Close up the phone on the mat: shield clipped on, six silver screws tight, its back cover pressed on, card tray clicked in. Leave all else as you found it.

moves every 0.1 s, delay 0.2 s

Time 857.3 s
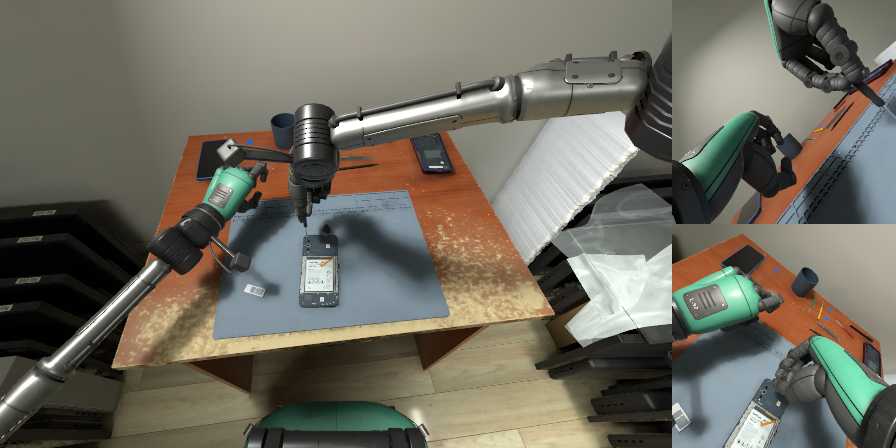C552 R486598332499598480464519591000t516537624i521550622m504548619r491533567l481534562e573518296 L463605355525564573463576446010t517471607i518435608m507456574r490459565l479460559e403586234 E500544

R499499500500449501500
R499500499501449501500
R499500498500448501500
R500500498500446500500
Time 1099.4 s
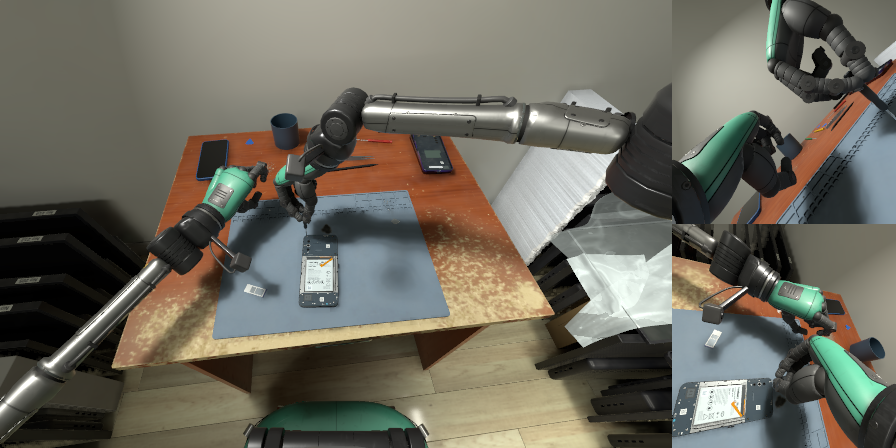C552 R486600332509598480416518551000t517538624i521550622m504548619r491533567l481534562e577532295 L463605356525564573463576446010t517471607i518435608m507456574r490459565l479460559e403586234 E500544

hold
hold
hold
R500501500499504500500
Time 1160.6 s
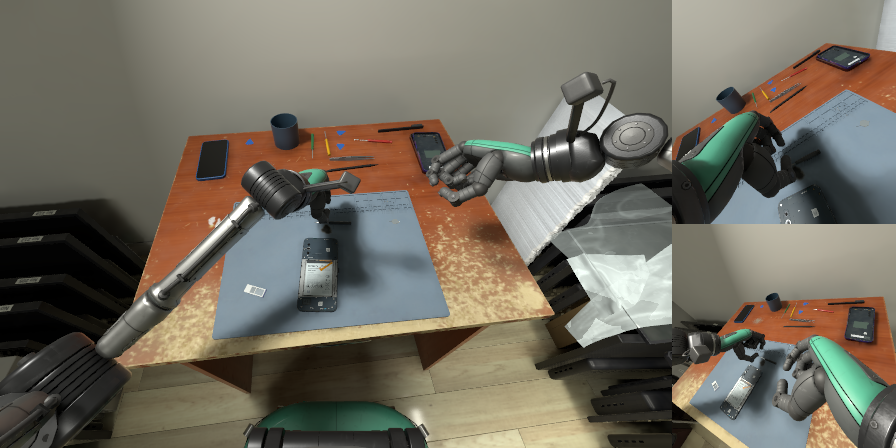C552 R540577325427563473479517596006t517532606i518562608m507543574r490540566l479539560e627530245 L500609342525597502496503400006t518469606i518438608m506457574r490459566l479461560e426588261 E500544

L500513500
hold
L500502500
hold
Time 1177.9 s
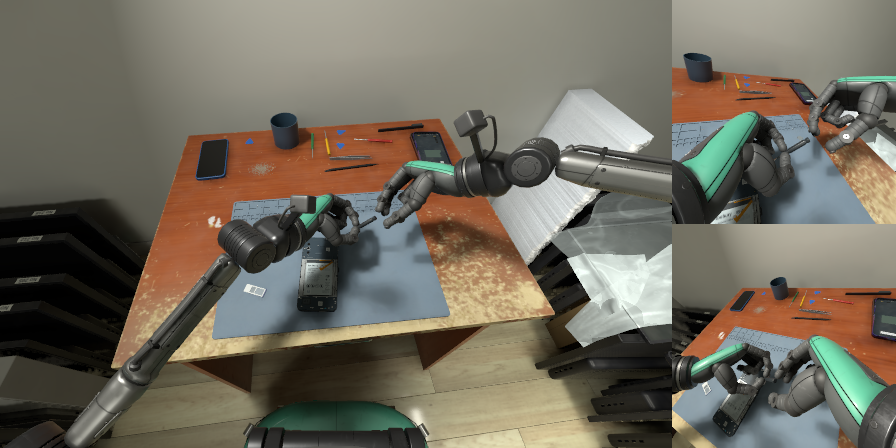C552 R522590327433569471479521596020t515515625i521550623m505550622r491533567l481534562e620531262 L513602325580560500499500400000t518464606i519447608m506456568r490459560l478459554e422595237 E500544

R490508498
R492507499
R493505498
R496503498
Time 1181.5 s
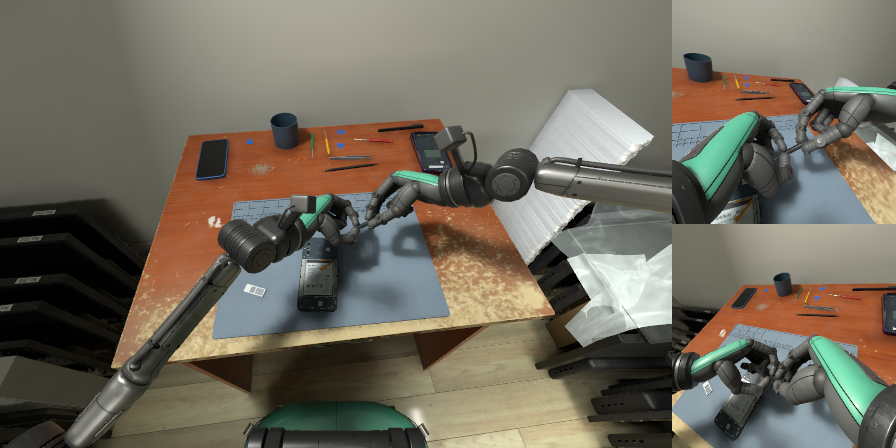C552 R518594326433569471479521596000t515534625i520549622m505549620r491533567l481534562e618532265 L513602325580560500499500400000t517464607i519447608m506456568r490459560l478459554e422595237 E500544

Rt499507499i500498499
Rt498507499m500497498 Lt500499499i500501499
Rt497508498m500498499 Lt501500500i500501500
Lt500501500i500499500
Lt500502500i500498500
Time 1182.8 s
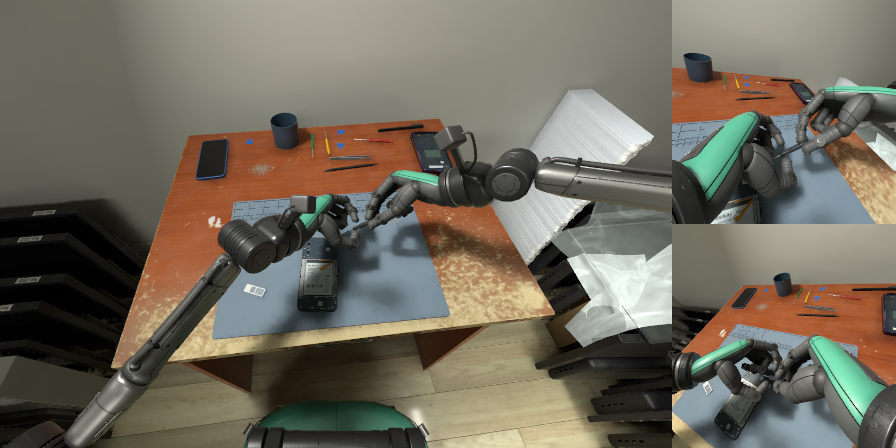C552 R518594326433568471479521596000t514535625i520549622m505550620r491533567l481534562e618532265 L513602325580560500499500400011t518472607i518436608m506456573r490460563l478459556e422595237 E500544

Lm500500501r500500502l501500501
Lr500499501l501501502
L498498500r500499501l500501501
L494495500l500501501
L489491500
L484488499
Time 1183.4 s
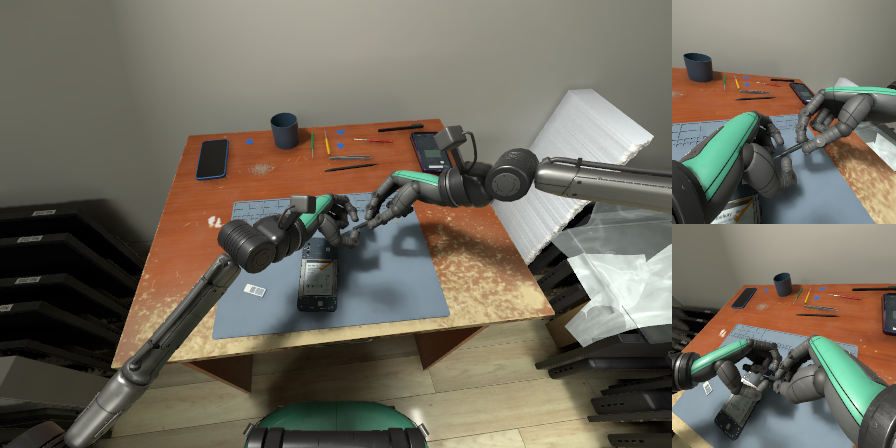C552 R518594326433568471479521596000t514535625i520549622m505550620r491533567l481534562e618532265 L512602325580560500499500400010t518471606i517435608m506457574r490460566l478460559e421595237 E500544

L484487499
L486489500
L492493500
L496496500
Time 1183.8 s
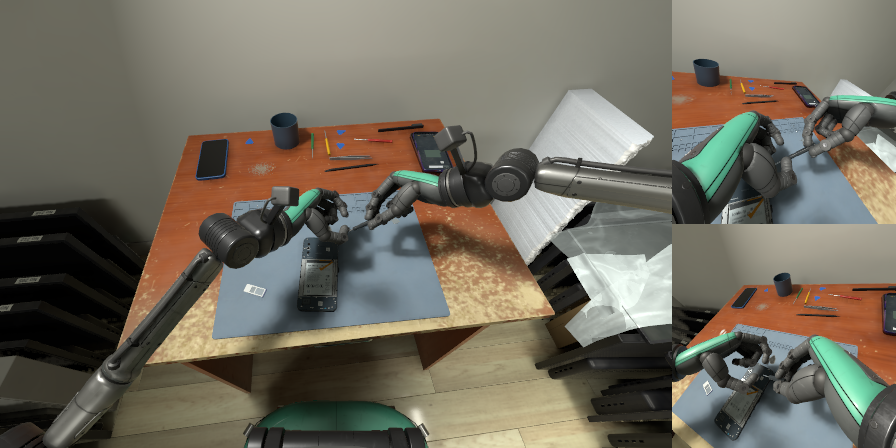C552 R518594326433568471479521596000t514535625i520549622m505550620r491533567l481534562e618532265 L507597325580560500499500400010t518471606i517435608m506457574r490460566l478461559e416593237 E500544

hold
hold
L500500500
L498500500
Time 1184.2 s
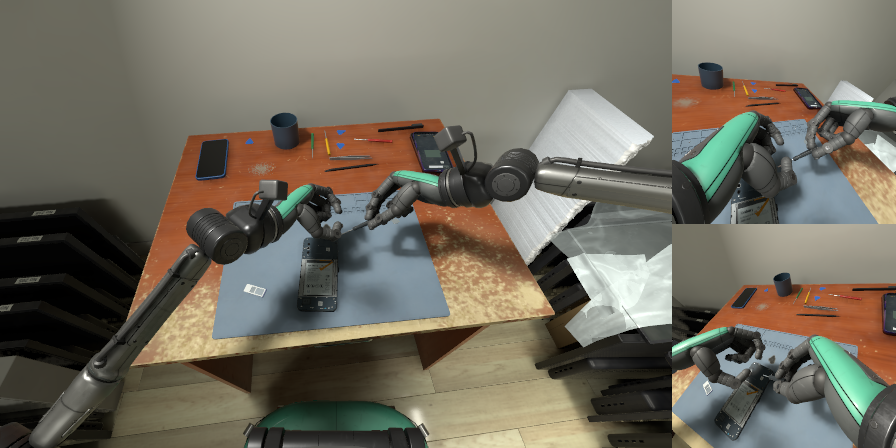C552 R518594326433568471479521596000t514535625i520549622m505550620r491533567l481534562e618532265 L505596325580560500499500400010t518471606i517435608m506457574r490460566l478461559e416593237 E500544

L489498500
L478495501501500500500
L468495504505500503500
R499499500500500499500 L464496508510500507500
R496498500499503495500 L468499513515501512500
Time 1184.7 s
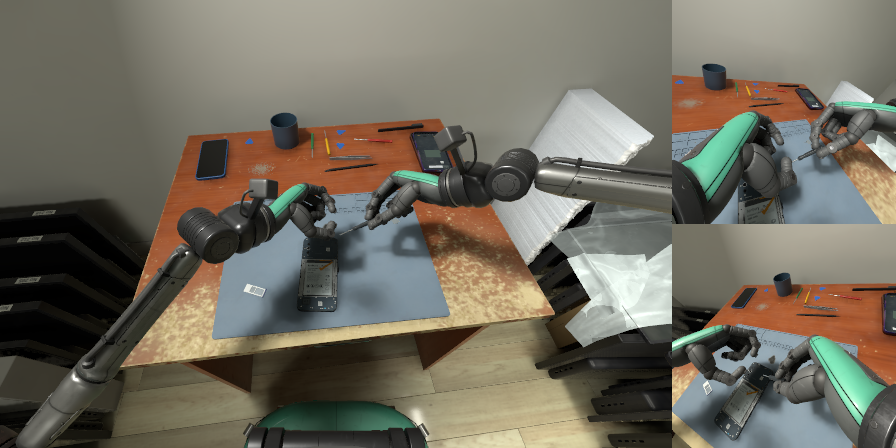C553 R518594326433568471479521596000t514535625i520549622m505550620r491533567l481534562e618532265 L499595325580561500499501400010t518471606i517435608m506457574r490460566l478461559e410590235 E500544

R491497501497506491500 L475501516519501514500
R486495503496509485500 L479503518522501516500
R482492505495512480500e475481531 L479504518523501516500
R480490505495514477500e467478536 L479504519522501516500
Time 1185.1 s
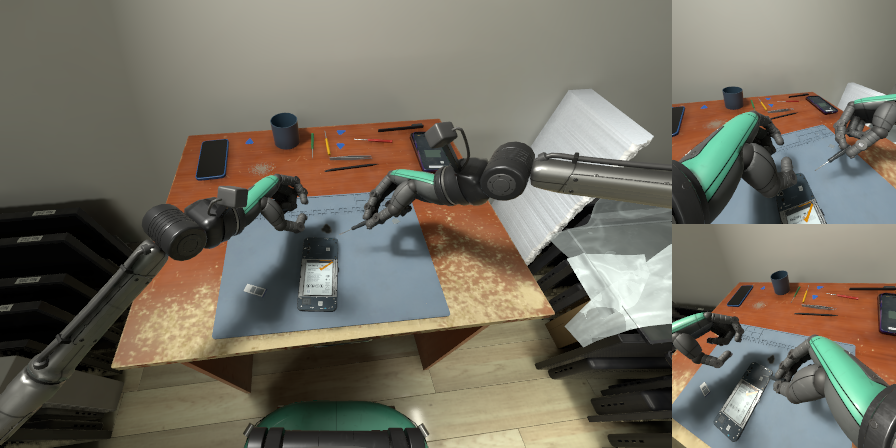C552 R516594326438573472486525596000t514535625i520549622m505550620r491533567l481534562e615529270 L487595332569571514496523403010t518471606i517435608m506456574r490460566l478461559e403586234 E500544

R479491505494515477500e459478538 L478505518522501516500
R479492505494515477500e453479537 L479505518522501516500
R479492505494515477500e447480535 L479505518522500517500
R479492505494514477500e442482531 L480505518522500516500
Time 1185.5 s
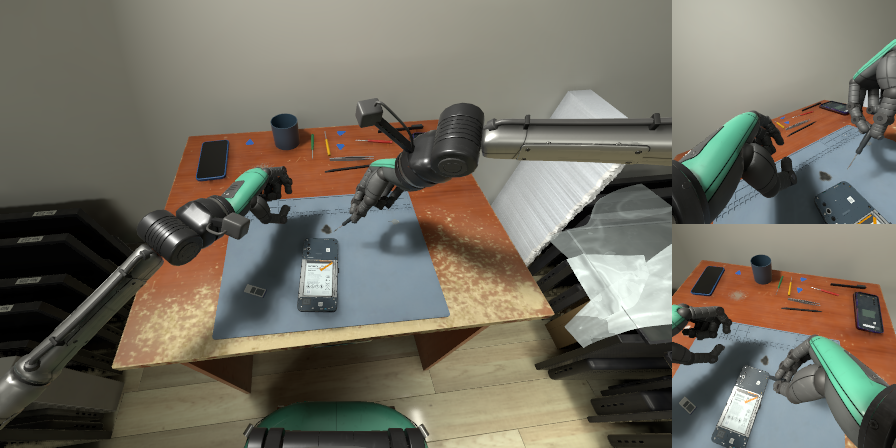C552 R509592328458587476513532594000t514535625i520549622m505550620r491533567l481534562e600521284 L478598340552577537486550414010t518471606i517435608m506456574r490460566l478461559e400583233 E500544

R480493504495512478500e440483525 L480506518522501516500
R481494504497502481500e449488517 L479507518522501516500
R482498502498488486500e463493510 L481509516521501515500
R485501501499470492500 L486512511515500510500
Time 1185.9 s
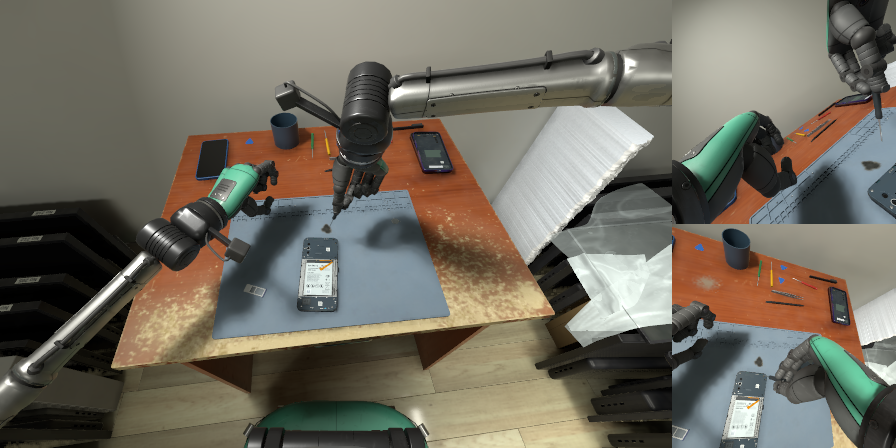C552 R502589331482595475539530587000t514535625i520549622m505550620r491533567l481534562e577514294 L469600348536572559471569433010t518471606i517435608m506456574r490460566l478461559e400583233 E500544

R487503500501457497500 L492513507509500506500
R489504499501450500500 L497509503504500503500
R489504498501449501500e511506498 L500504501
R489504498500449501500e508507499
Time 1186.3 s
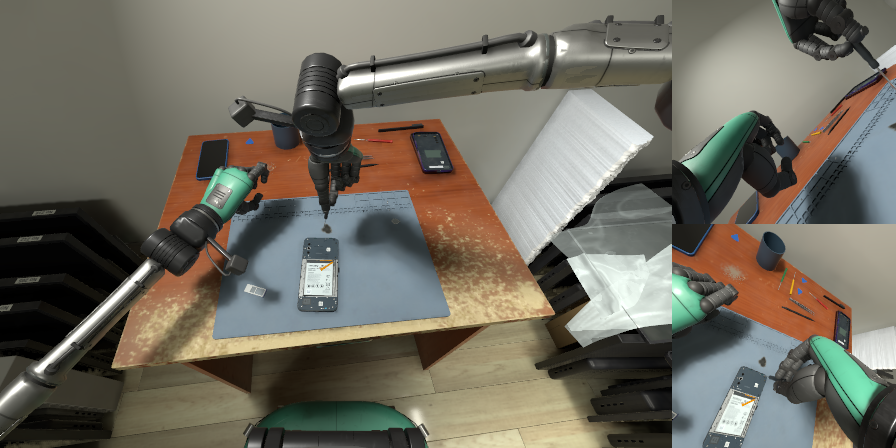C552 R497589331507596472493528596000t514535625i520549622m505550620r491533567l481534562e575515295 L464605353527564572461576448010t518471606i517435608m506456574r490460566l478461559e402585232 E500544

R489504497500449501500e505510500
R489505496500449501500e505512500
R490504496501449501500e501513501
R491505496501448501500e498516502
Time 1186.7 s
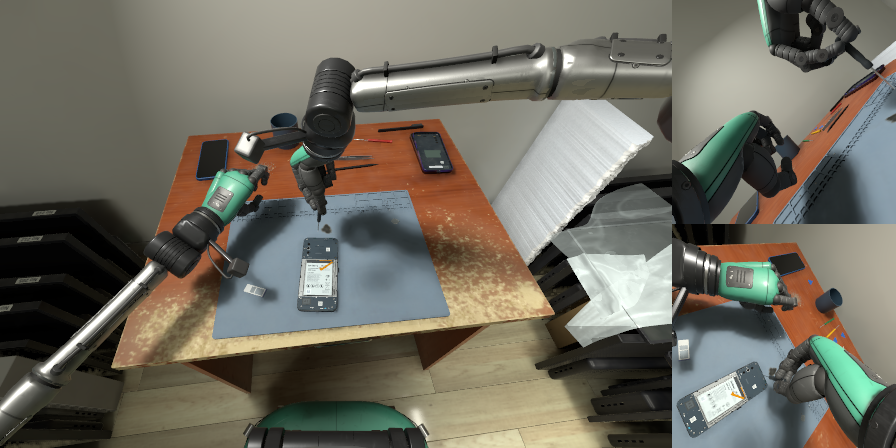C552 R493591330521596481438528573000t514535625i520549622m505550620r491533567l481534562e576519295 L463605353527564572461576448010t518471606i517435608m506456574r490460566l478461559e402585232 E500544

R492505496501448501500e496518502
R493504496500449501500e491518503
R494504496500449500500e486517503 L500499500
R495504496501448500500e482516504
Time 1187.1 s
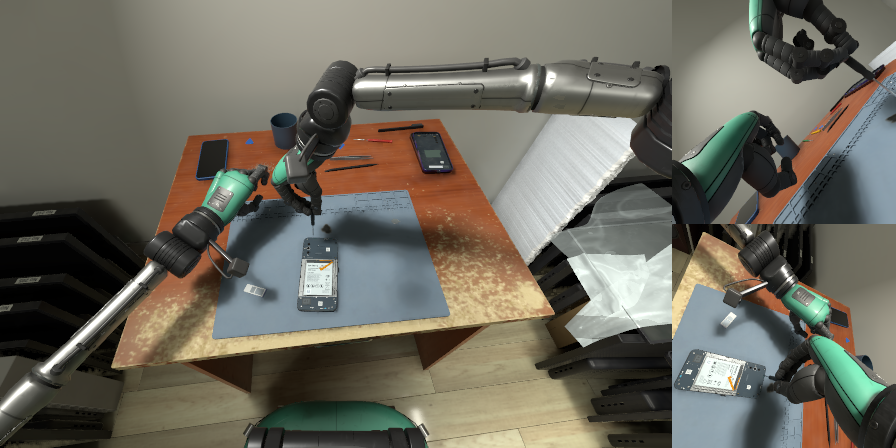C552 R489593330527596499405527515000t514535625i520549622m505550620r491533567l481534562e574525296 L463605353527564572461576448010t518471606i517435608m506456574r490460566l478461559e402585232 E500544

R496503497501448501500e481514503
R499503497500449501500e480511503
R501501498500449500500
R503500498501448500500
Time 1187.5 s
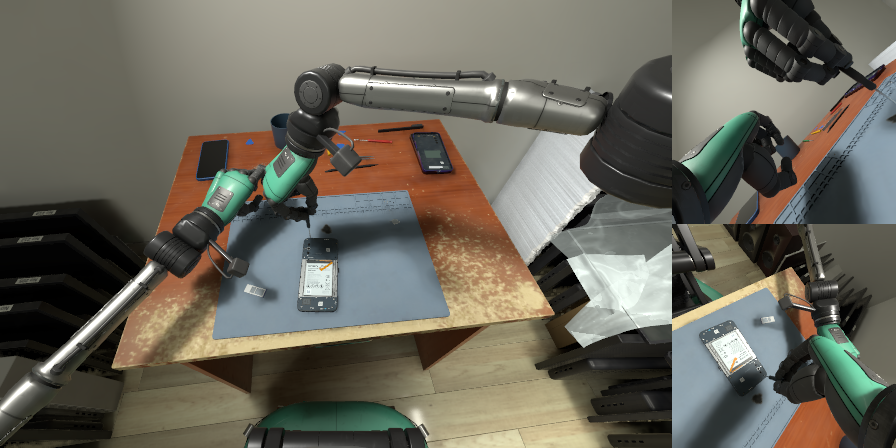C552 R487595329521596517418527450000t514535625i520549622m505550620r491533567l481534562e567531298 L464605353527564572461576448010t518471606i517435608m506456574r490460566l478461559e402586232 E500544

R504499498501450500500e481501501
R504500500500458500500e483498501
R503500501500470500500
R501502500500485500500
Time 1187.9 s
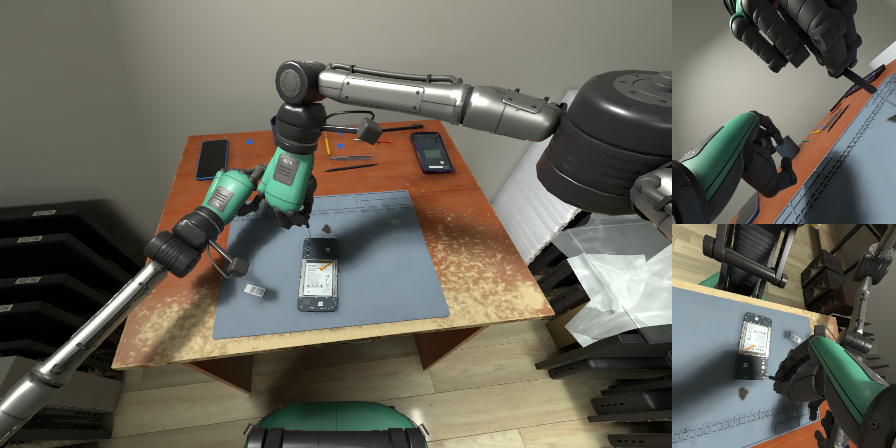C552 R488594329503596527475527407000t514535625i520549622m505550620r491533567l481534562e559532298 L464605353527564572461576448010t518471606i517435608m506456574r490460566l478461559e402585232 E500544

R500502500500498500500
R500502500500505500500
R500501500500507500500
hold
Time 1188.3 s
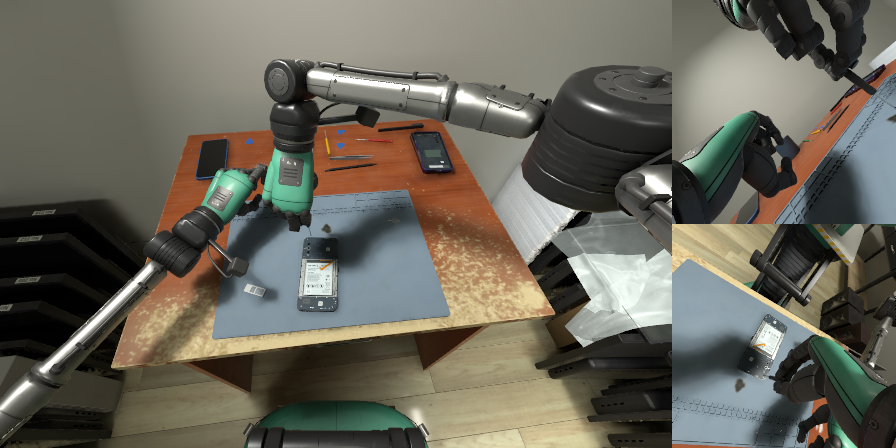C553 R488595329500596527484527405000t514535625i520549622m505550620r491533567l481534562e558532298 L464604353527564572461576448010t518471606i517435608m506456574r490460566l478461559e402585232 E500544

hold
R500500499
hold
R500500500
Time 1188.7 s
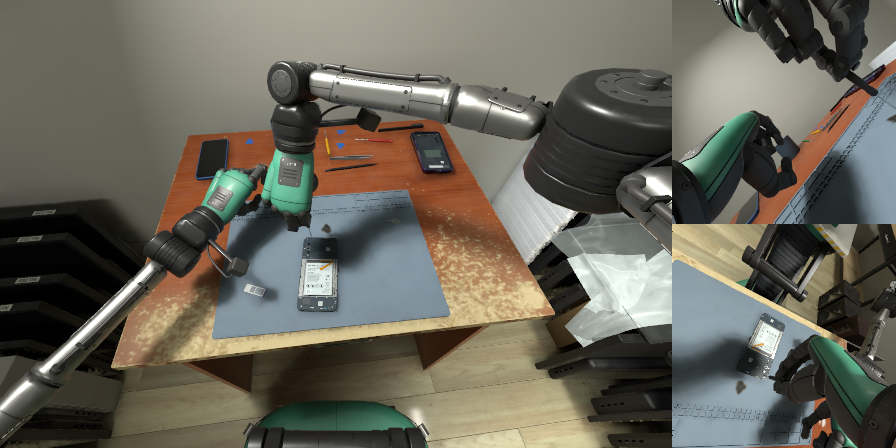C553 R488595329501596527481527406000t514535625i520549622m505550620r491533567l481534562e559533298 L463605353527564572461576448010t518471606i517435608m506456574r490460566l478461559e402585232 E500544

R501500500500499502500
R502500500501497505500
R503500500502495508500
R504500501502494510500
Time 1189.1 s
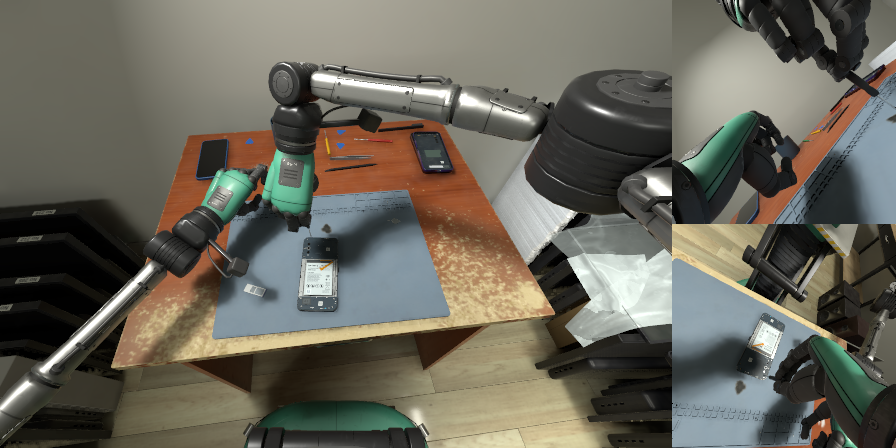C553 R488596329496596528482527405000t514535625i520549622m505550620r491533567l481534562e560533298 L463605353527564572461576448010t518471606i517435608m506456574r490460566l478461559e402585232 E500544

R503501501501496508500
R500502500500500504500
R498503499500503501500
R498504499500505500500
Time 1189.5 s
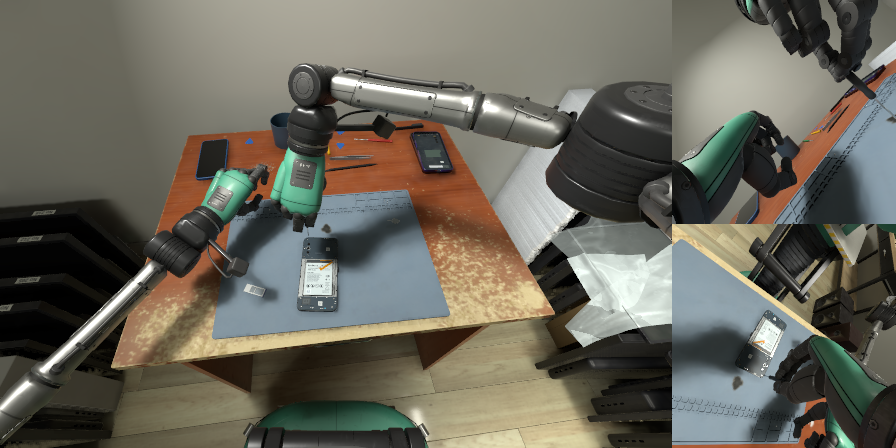C553 R489596329486595529484526405000t514535625i520549622m505550620r491533567l481534562e565535297 L464605353527564572461576448010t518471606i517435608m506456574r490460566l478461559e402585232 E500544

R499504500500505500500
R500503500500505500500
R500502500500504500500
hold
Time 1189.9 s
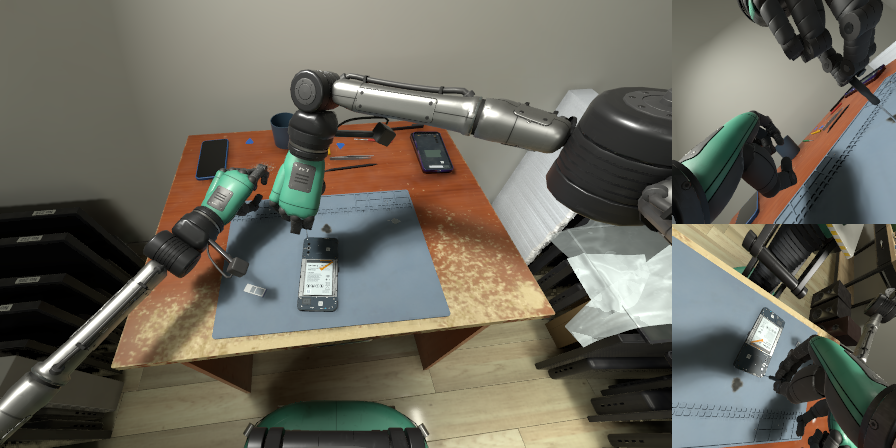C553 R488598329488595530477527406000t514535625i520549622m505550620r491533567l481534562e566536297 L464605353527564572461576448010t518471606i517435608m506456574r490460566l478461559e402585232 E500544

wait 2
R500500500500501500500
R499501500500502500500
R499502500500504500500
R499501499500504500500
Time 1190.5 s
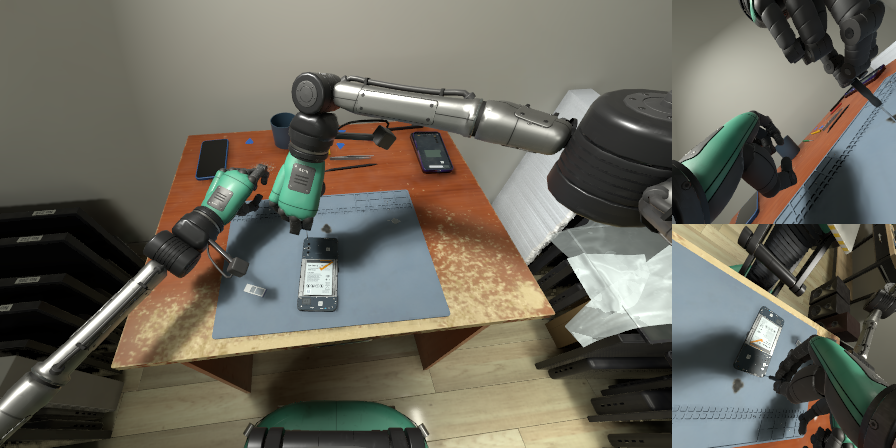C553 R488598329489595530475526407000t514535625i520549622m505550620r491533567l481534562e566536297 L464605353527564572461576448010t518471606i517435608m506456574r490460566l478461559e402585232 E500544

hold
R500500500500501500500
hold
R500500500
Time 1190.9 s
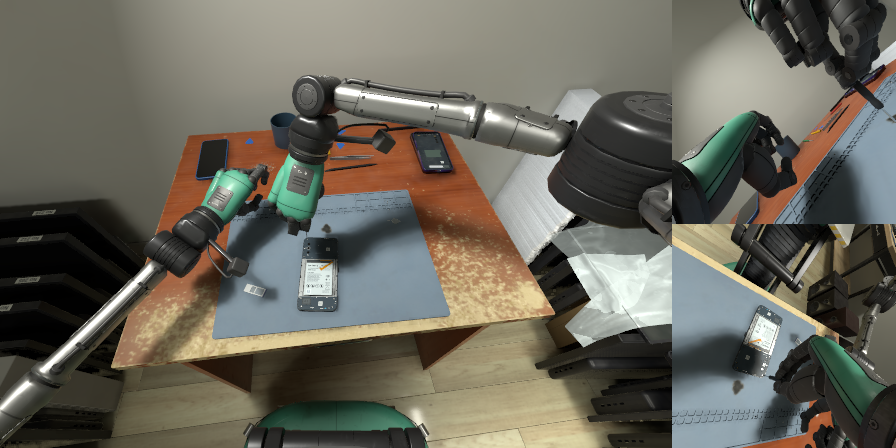C553 R488598329490595530471526408000t514535625i520549622m505550620r491533567l481534562e567536297 L464605353527564572461576448010t518471606i517435608m506456574r490460566l478461559e402585232 E500544

hold
R500499500500501500500e500496500
R500500500500503500500
R500500500500503500500
hold
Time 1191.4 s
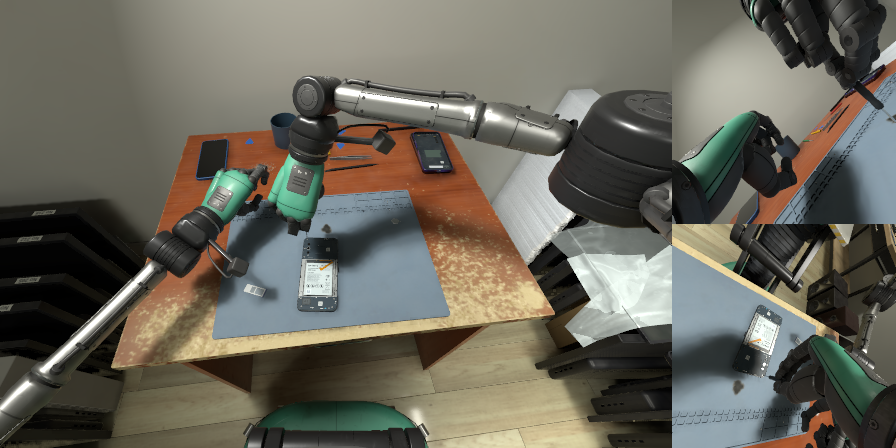C552 R488599329491595531469526409000t514535625i520549622m505550620r491533567l481534562e567536297 L464605353527564572461576448010t518471606i517435608m506456574r490460566l478461559e402585232 E500544

R500499499500501500500
hold
hold
R500500500
